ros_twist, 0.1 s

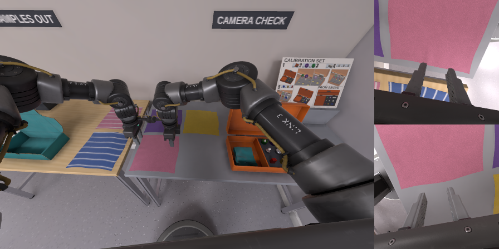R 527 36 128, -1 0 -100, 99 -16 -1, 36. L 554 213 128, -1 0 -100, -99 15 1, 36. Base. Head -5 46. Camera 130 -7 661, 69 -6 -72, -9 -100 0

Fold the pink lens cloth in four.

right_twist: {linear: {x: 0.022, y: 0.025, z: -0.093}, angular: {x: 0.00, y: 0.01, z: 0.04}}
right_gripper: {position: 0.036}
left_twist: {linear: {x: 0.014, y: 0.021, z: -0.092}, angular: {x: 0.00, y: 0.00, z: 0.00}}
left_gripper: {position: 0.036}
cmd_vel: {linear: {x: 0.000, y: 0.000}, angular: {z: 0.00}}
head: {pan: 0.00, tilt: 0.00}
